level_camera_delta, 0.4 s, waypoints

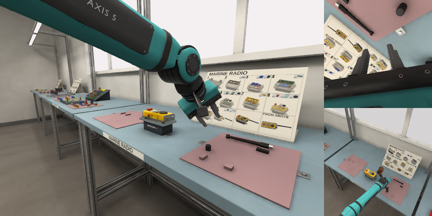R 157 125 474, 52 71 47, -81 59 1, 41. Camera 216, 0 18 98, 100 1 0

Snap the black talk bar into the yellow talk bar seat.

R598518462545563539500
